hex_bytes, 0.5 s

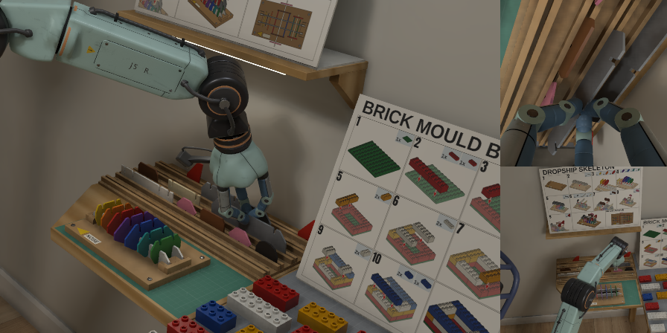R 49 512 1016, 25 93 26, 65 -36 67, 0, tips 0 -9 146, 5 3 146, -5 3 146. Base. Camera 1322, 4 39 92, 99 -10 0

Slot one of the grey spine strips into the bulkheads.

8387DB6F37B27FC7FCAE08007F380380080080080080080E800800800
